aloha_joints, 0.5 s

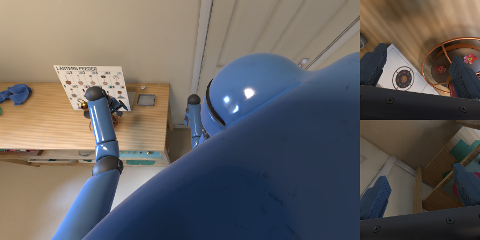R joints 42 -3 110 0 -107 -42, 329 -440 808, 0 0 -100, 0 100 0, 94. L joints -29 43 70 1 -100 26, 631 -90 966, 17 -12 -98, 6 99 -11, 94. Torso joints 674. Base. Camera 79 -49 1584, 34 -37 -86, -73 -68 0
[-0.500, 0.751, 1.213, 0.024, -1.753, 0.452, 1.00, 0.737, -0.048, 1.917, 0.000, -1.868, -0.736, 1.00, 0.674, 0.000, 0.000, 0.000]

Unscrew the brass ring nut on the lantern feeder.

[-0.444, 0.594, 1.438, 0.041, -1.639, 0.355, 1.00, 0.635, -0.029, 1.962, 0.038, -1.906, -0.535, 0.57, 0.674, 0.000, 0.000, 0.000]
